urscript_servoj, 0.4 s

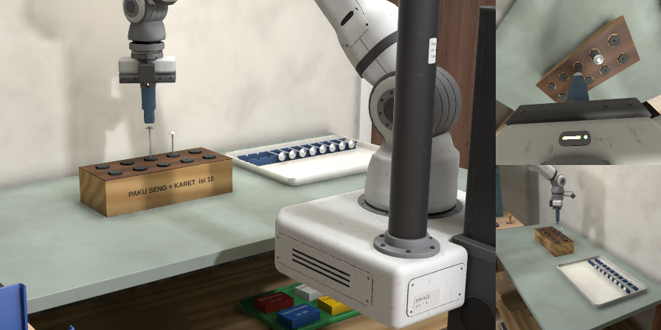R joints -14 37 86 0 57 47, 642 147 164, -1 0 -100, -53 -84 1, 0. Torso joints 574. Base. Camera -812 948 506, 78 -56 -26, -58 -81 0
servoj([-0.2481, 0.6502, 1.5046, -0.0018, 0.9923, 0.8135])
rq_move(255)
set_torso([0.574])
set_base([0.000, 0.000, 0.0000])

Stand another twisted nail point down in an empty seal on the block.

servoj([-0.2480, 0.6717, 1.5088, -0.0032, 0.9668, 0.8145])
rq_move(254)
